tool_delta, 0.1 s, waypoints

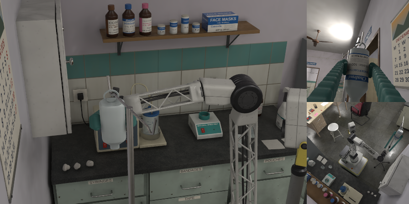R -116 598 1068, 8 -38 -92, -100 2 -9, 71. Camera 1308, 0 45 89, 100 0 0

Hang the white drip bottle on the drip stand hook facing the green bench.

R486503507506512500491
